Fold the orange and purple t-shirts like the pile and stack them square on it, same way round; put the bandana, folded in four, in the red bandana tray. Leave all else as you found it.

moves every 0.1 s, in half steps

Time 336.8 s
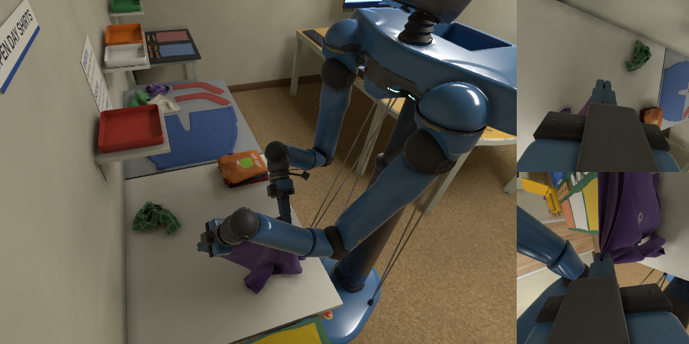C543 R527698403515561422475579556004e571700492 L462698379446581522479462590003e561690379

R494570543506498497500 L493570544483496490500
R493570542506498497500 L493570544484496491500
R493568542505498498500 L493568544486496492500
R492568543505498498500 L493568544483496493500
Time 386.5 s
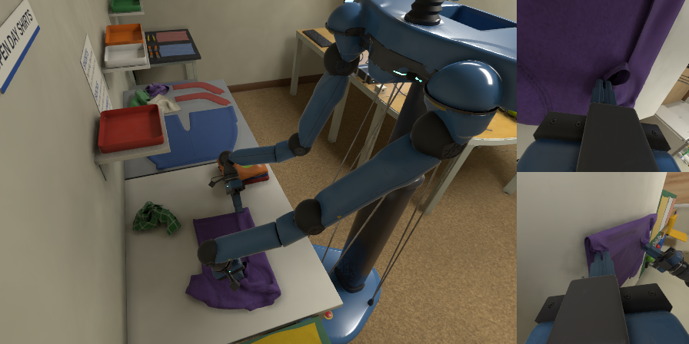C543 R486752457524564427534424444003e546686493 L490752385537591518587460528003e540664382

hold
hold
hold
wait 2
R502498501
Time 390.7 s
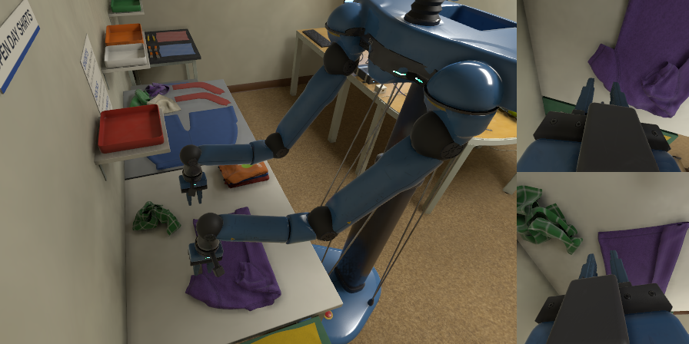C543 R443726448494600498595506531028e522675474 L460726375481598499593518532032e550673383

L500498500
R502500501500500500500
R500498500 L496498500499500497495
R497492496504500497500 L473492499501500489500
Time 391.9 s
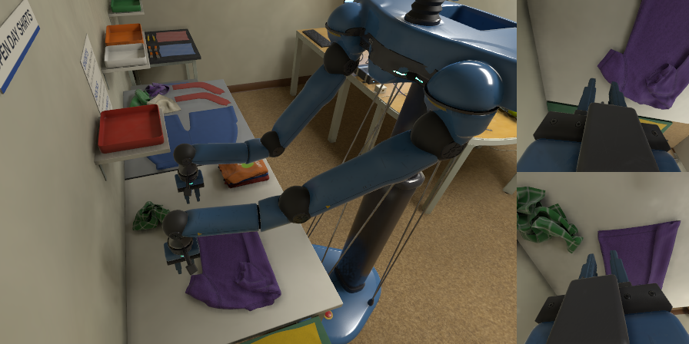C543 R442721446499600503595500532028e517671472 L447722374496600502595503532027e528650381

hold
hold
hold
R498500499
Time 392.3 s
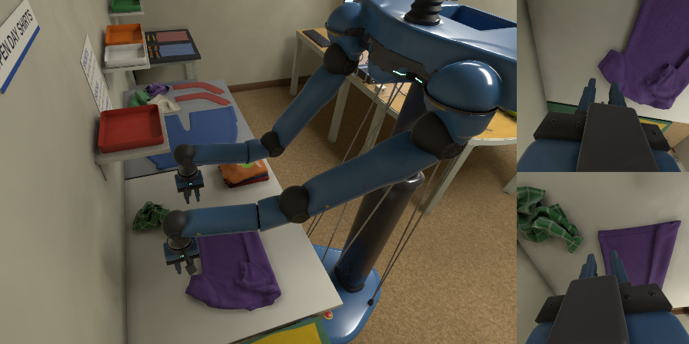C543 R442722446499600503595500532028e518671472 L447722374496600502595503532027e528650381

hold
R500500500
hold
hold
L500500500
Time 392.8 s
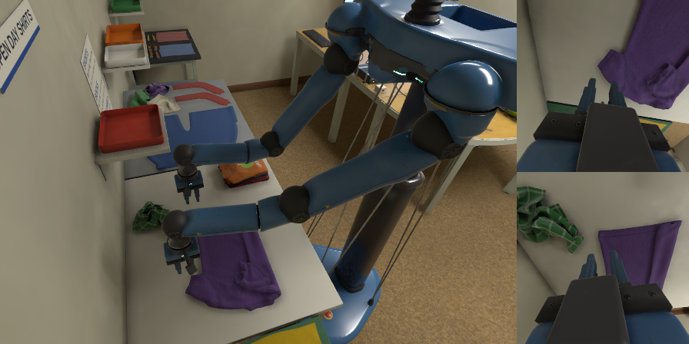C543 R441722446499600503595500532028e517671472 L447722374496600502595503532027e528650381

R502506501e498504499 L502508501e500506500
R502520501e498518499 L502520501e500520500
R500534500e498532499 L500534500e500534500
R500546500e498540499 L498544499e498538499
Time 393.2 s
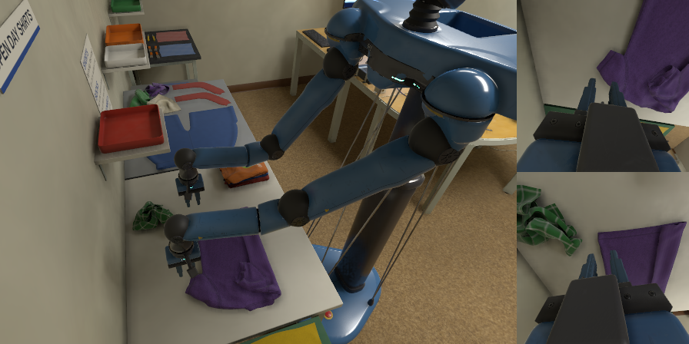C543 R442728446499600503595500532028e517675472 L448727374496600502595503532027e528654381

R498550499e498540499 L498550499e497536498
R500546500e498540499 L500546500e498538499
R500538500e498540499 L502540501e500540500
R502536501e498540499 L502536501e500540500
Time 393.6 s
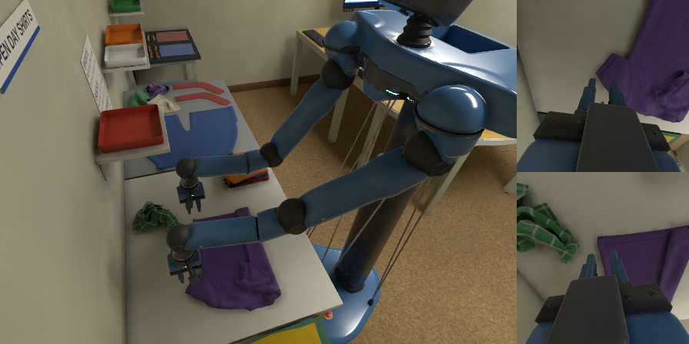C543 R441738446499600503595500532028e517684472 L447738374496600502595503532027e528662381

R502538501e498538499 L500536500e500540500
R502538501e498538499 L500536500e500540500
R500538500e498538499 L500538500e500540500
R500538500e498538499 L500538500e500540500
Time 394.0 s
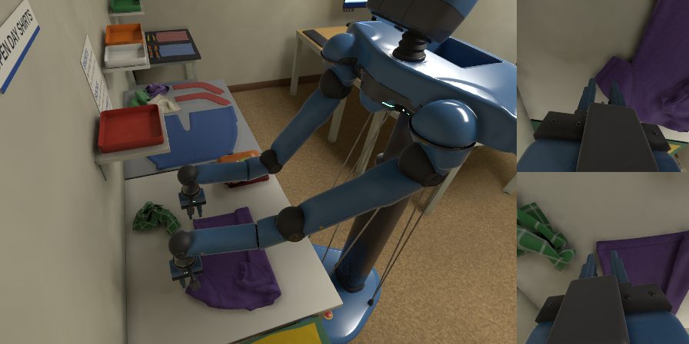C543 R442747446499600503595500532028e517692472 L447746374496600502595503532027e528671381

R501538498e498538499 L500538500e500540500
R501534498e498538499 L500534500e500542500
R500524500e498538499 L502526501e504546500
R500510500e498524499 L502512501e503530499
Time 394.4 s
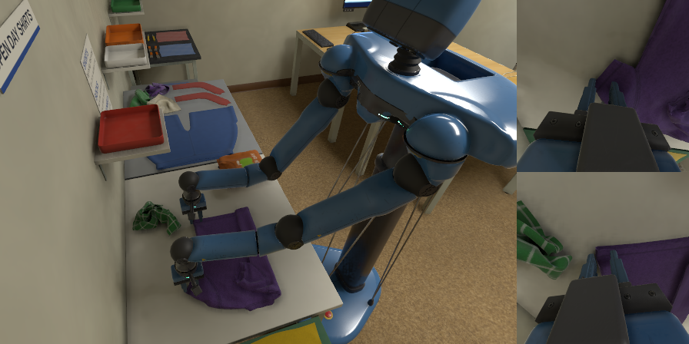C543 R441753446499600503595500532028e517701472 L447753374496600502595503532027e528680381

R502502501 L500502500
hold
hold
hold
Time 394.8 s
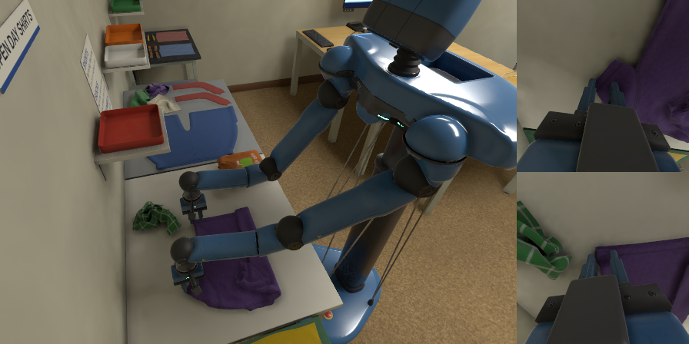C543 R442753446499600503595500532028e517702472 L447753374496600502595503532027e528681381

hold
R500506500 L500508500
R500514500 L500516500
R500518500 L500518500
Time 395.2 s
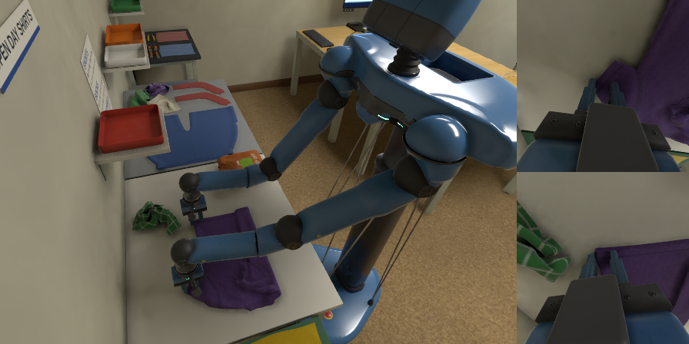C543 R442755446499600503595500532028e517702472 L447755374496600502595503532027e528680381

R500516500 L500516500
R500506500 L503508499
R500498500 L503502499
R498500499
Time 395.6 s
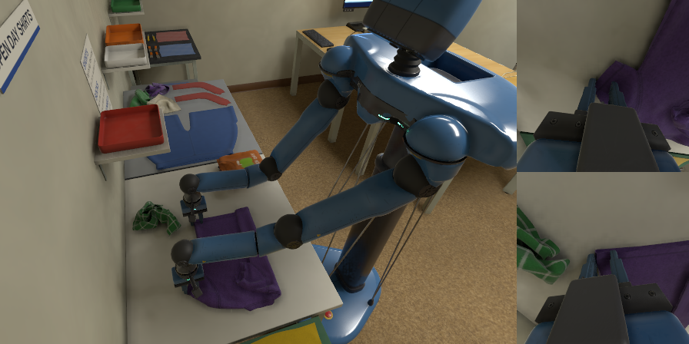C543 R442756446499600503595500532028e517702472 L447756374496600502595503532027e527679381

R498504499 L500506500
hold
hold
R500504500501500498490 L500504500500500500490
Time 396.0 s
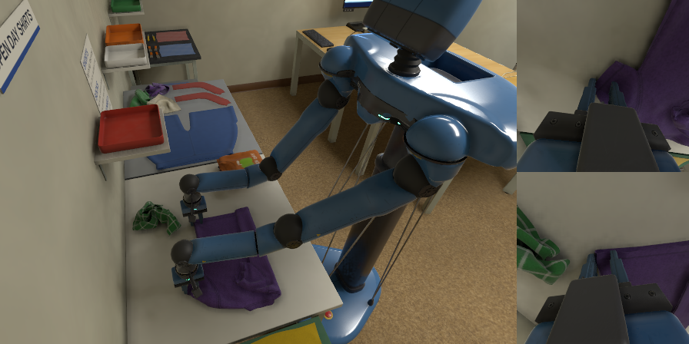C543 R442756446499600503595500532028e517702472 L447756374496600502595503532027e527679381

R500504500501500498490 L500506500500500500490
R500504500500500500490 L502506501500500500490
R500506500500500500490
R500506500500500500491 L500506500500500500490
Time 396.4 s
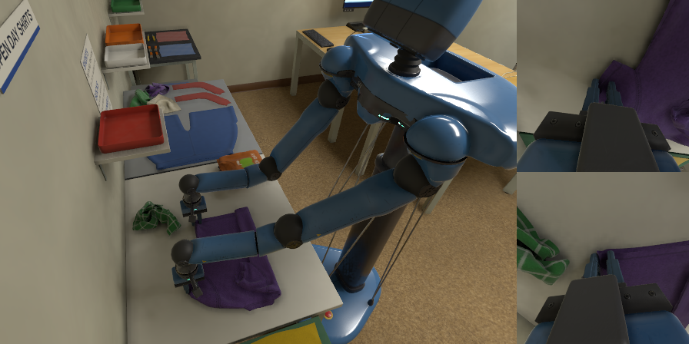C543 R442756446499600503595500532018e517702471 L448756374496600502595503532017e527679381

R500504500500500500491 L498506499500500500491
R500504500500500500491 L498506499500500500491
R500506500 L500506500500500500491
R498506499500500500495
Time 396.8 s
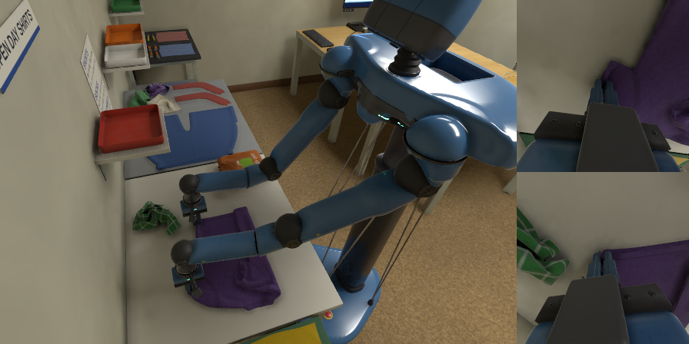C543 R442756446499600503595500532003e517702472 L447756374497600502595503532008e527679381

L500506500499500502495
hold
hold
hold
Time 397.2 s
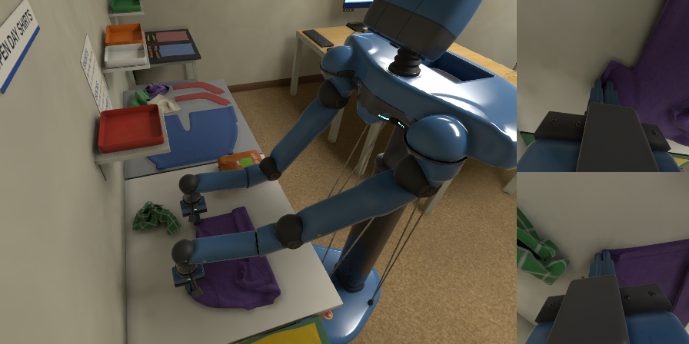C543 R442756446499600503595500532003e517701471 L447756374496600502595504532005e527680381

hold
hold
L501506498
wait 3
L500508500
hold
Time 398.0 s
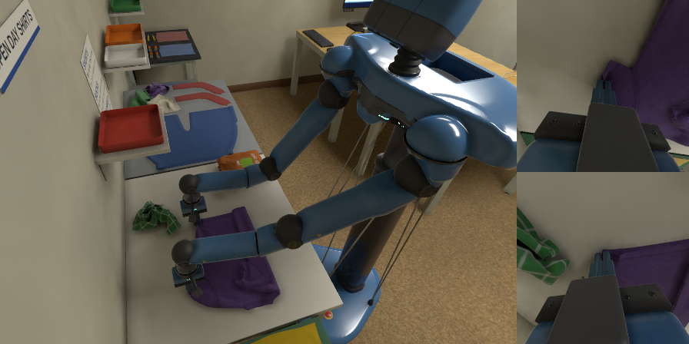C543 R442756446499600503595500532003e517701471 L447756374496600502595504532002e527680381

L501506498
hold
hold
hold
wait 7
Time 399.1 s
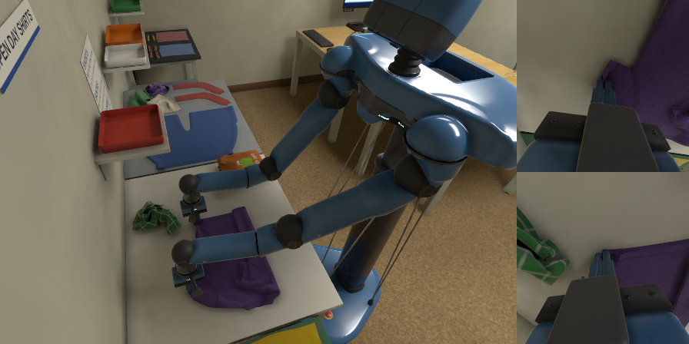C543 R442756446499600503595500532003e517701471 L447756374496600502595504532002e527680381

R500500500500500504500 L503492499499500502500
R502492501497500510500 L508476502499500506500
R504484500497500514500 L515458506499500511500
R508478502495500518500 L523448508497500514500
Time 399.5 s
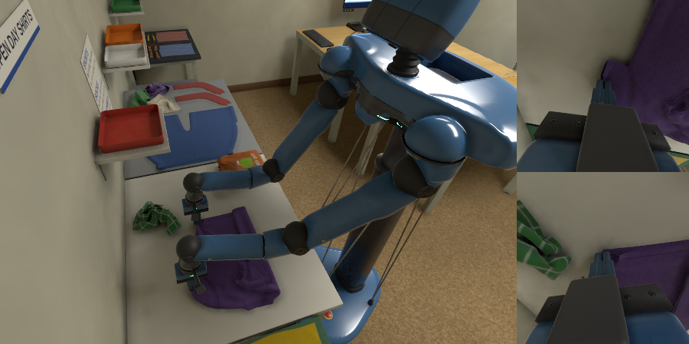C543 R442754446491600501595508532003e521705473 L449749375490599501594510532002e534688382

R511476504493498521500 L531446510493500517500
R511478504493498521500 L537452512492498518500
R514484503493500521500 L542460515494498519500
R514486503493500521500 L546468517494500519500
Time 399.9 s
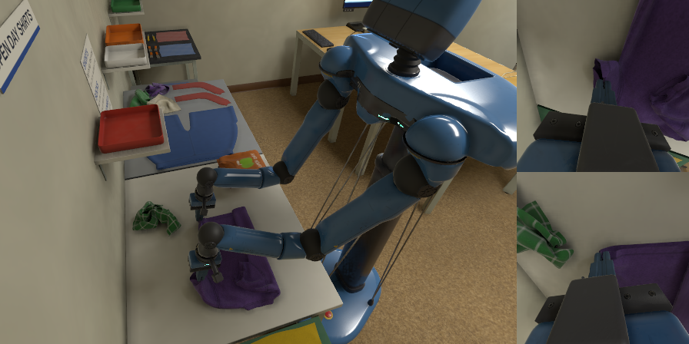C543 R445750447475597496592525531003e531711476 L458740377475597495592525532002e547702384

R516490504493500521500 L550476517494500519500
R518492505492500523500 L552482518493500521500
R520494505492500523500 L554490519493500521500
R520494505492500523500 L554494519493500521500
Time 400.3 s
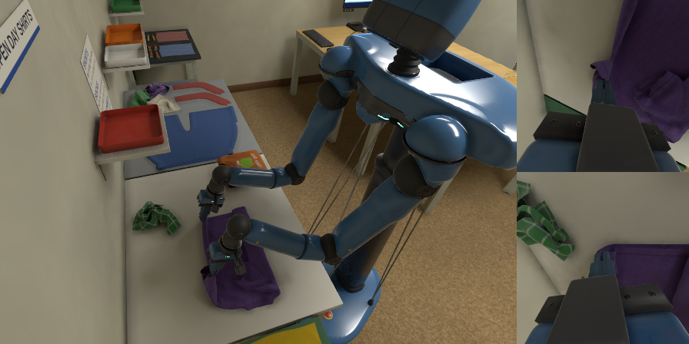C543 R449748448459591490586542529003e543716481 L469736381460591491586540530002e564712387

R520496505492500523500 L554496519494500519500
R520500505493498521500 L553500521494500519500
R520502505493498521500 L552508518494498519500
R520504505494500519500 L552514518493500517500
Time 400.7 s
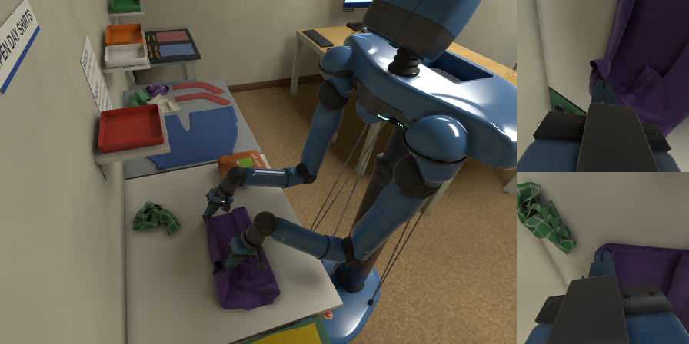C543 R453748449445582485578557527003e556719485 L481737385448584486579554528002e583718389

R518506505494500519500 L552518518493500517500
R518508505494500519500 L550524517495500518500
R518508505495500518500 L547528518496500516500
R519510504495500518500 L544532516496500516500
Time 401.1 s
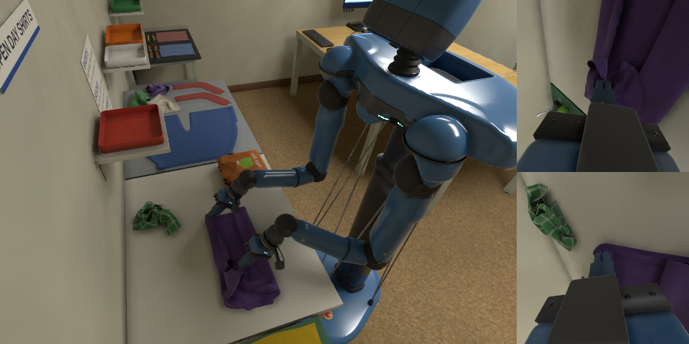C543 R457750450435573482569568525003e567720490 L492742389438576483572565526002e602720388

R516514504495500518500 L541536514495500518500
R514516503494500515500 L539540513494500515500
R511514504496500511500 L531536510496500511500
R508510502497498510500 L521530507497500510500
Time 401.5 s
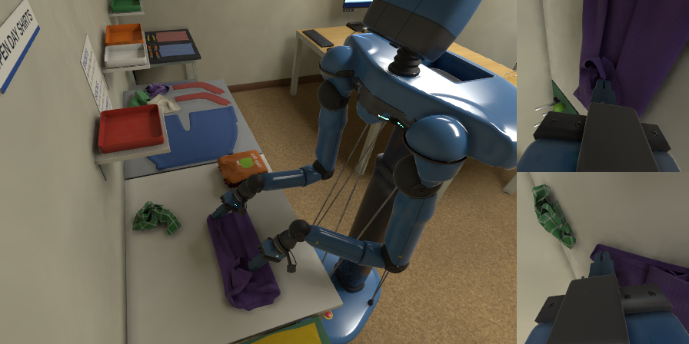C543 R460753451427565479562576522003e576720493 L499750391430568480565573523002e617719385

R504506500 L510518503
R502502501499500502500
L500500500
hold
R500500500
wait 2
